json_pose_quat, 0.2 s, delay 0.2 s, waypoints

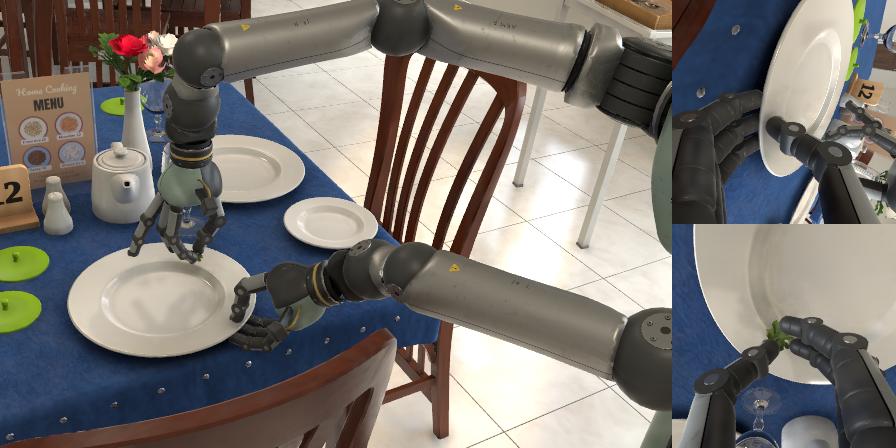R 624 -523 61, 2 2 -100, 100 2 2, 8, tips 0 -13 145, 23 6 146, 0 13 147, -23 80 145. L 612 -375 38, 52 -62 -59, 37 -46 81, 1, tips 0 -7 141, 23 -26 146, 0 -26 146, -23 -26 146. Camera 964 398 731, -46 -71 -53, -87 49 9
{"right": {"position": [0.624, -0.523, 0.061], "rotation": [0.002, 0.701, 0.713, 0.013], "gripper": 0.008, "thumb": [0.000, -0.013, 0.145], "index": [0.023, 0.006, 0.146], "middle": [0.000, 0.013, 0.147], "ring": [-0.023, 0.080, 0.145]}, "left": {"position": [0.612, -0.375, 0.038], "rotation": [0.423, 0.840, 0.301, 0.158], "gripper": 0.001, "thumb": [0.000, -0.007, 0.141], "index": [0.023, -0.026, 0.146], "middle": [0.000, -0.026, 0.146], "ring": [-0.023, -0.026, 0.146]}}

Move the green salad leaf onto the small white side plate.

{"right": {"position": [0.546, -0.526, 0.069], "rotation": [0.008, 0.678, 0.734, 0.025], "gripper": 0.000, "thumb": [0.000, -0.004, 0.142], "index": [0.023, 0.002, 0.144], "middle": [0.000, 0.006, 0.144]}, "left": {"rotation": [0.429, 0.837, 0.301, 0.158], "thumb": [0.000, -0.007, 0.140], "index": [0.023, -0.024, 0.146], "middle": [0.000, -0.024, 0.145], "ring": [-0.023, -0.025, 0.146]}}
